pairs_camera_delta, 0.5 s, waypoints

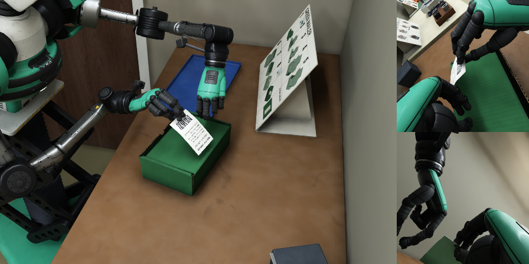R -53 -42 1155, 80 60 -6, 37 -56 -74, 0, tips 15 38 124, 23 51 125, 6 50 125, -10 43 57, -22 41 52. L 22 -57 1230, 1 70 71, 21 -70 68, 9, tips 15 -35 124, 24 -59 125, 6 -59 126, -10 -40 66, -22 -39 59. Base. Camera 1656, 0 -77 -64

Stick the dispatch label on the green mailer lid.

R: position x=-16 y=+10 z=+15 rotation rx=+0.5 ry=-4.1 rz=-2.0 thumb thumb_x=-1 thumb_y=+5 thumb_z=-2 index index_x=-1 index_y=-2 index_z=-1 middle middle_x=+0 middle_y=-3 middle_z=-2 ring ring_x=+0 ring_y=+0 ring_z=+0 little little_x=+1 little_y=-1 little_z=+1 | L: position x=+0 y=+0 z=+0 grip=+1 thumb thumb_x=+0 thumb_y=+0 thumb_z=+0 index index_x=+0 index_y=+0 index_z=+0 middle middle_x=+0 middle_y=+0 middle_z=-1 ring ring_x=+0 ring_y=+0 ring_z=+0 little little_x=+0 little_y=+0 little_z=+1 | base forward=+0 left=+0 turn_left=+0.0
